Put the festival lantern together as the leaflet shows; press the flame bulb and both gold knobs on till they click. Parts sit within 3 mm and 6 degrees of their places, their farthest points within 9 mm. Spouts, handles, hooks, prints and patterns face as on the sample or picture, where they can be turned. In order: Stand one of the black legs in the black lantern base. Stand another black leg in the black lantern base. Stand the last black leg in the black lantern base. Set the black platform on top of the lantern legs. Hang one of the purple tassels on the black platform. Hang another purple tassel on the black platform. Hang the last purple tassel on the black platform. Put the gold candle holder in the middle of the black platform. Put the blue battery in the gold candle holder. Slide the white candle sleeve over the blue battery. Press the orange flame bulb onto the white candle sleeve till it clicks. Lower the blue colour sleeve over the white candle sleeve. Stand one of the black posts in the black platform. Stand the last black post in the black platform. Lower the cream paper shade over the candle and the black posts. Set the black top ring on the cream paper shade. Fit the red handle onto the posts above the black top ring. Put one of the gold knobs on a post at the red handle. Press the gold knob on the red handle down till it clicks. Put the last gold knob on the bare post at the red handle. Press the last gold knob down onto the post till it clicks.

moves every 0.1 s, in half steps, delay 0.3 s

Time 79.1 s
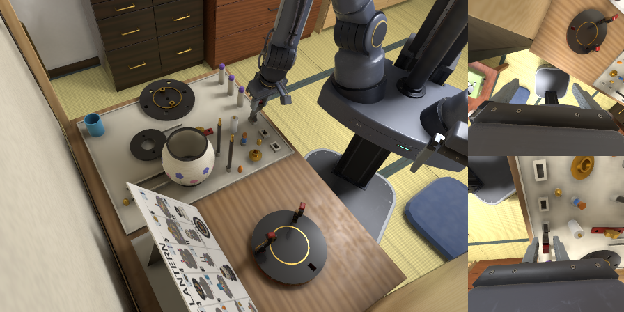C554 R529693434489598518415500447029e547561443 L609633331500600500416500555110e675552367

hold
hold
hold
hold
hold
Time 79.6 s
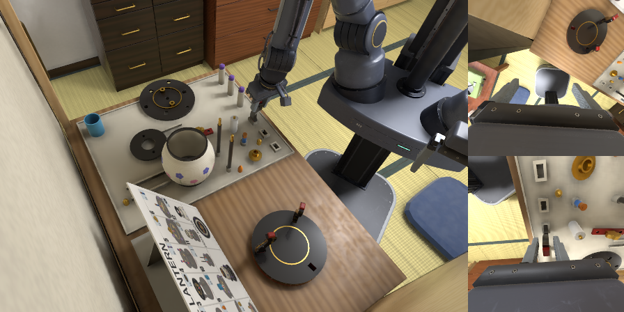C554 R529693434489598518415500447029e547561443 L609633331500600500416500555110e675552367

hold
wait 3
R500486502
R500474502500502500500
R502468500500506500500
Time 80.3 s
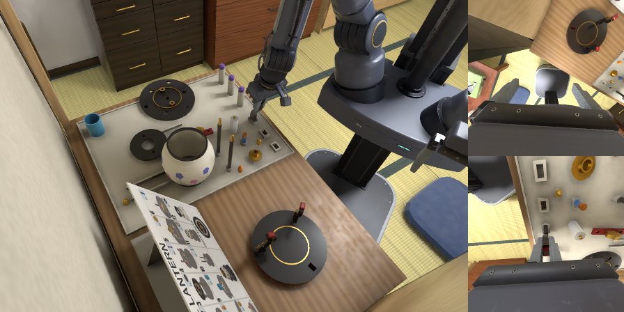C554 R529693434489598518415500447011e547561443 L609633331500600500416500555110e675552367

R504468497500512500500
R508468487500522500500
R514470477500532500500
R519476466500536500500
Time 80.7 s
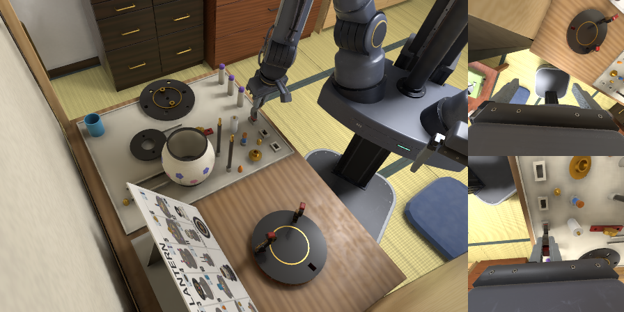C554 R529688434489598518414500449011e551558448 L609633331500600500416500555110e675552367

R521482458500538500500
R526486451500538500500
R528490447500540500500
R528492447500538500500
